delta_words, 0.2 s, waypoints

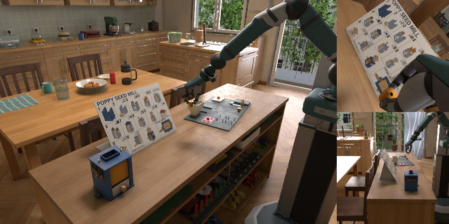R 119 443 1097, 1 100 1, -96 0 26, 9, tips 15 31 125, 15 66 126, 7 45 63. Base. Camera 1474, 0 42 91, 100 -1 0

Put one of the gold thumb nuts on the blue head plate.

R right 0 cw 1 close 9t501511497i502489497m500500500 B539500499
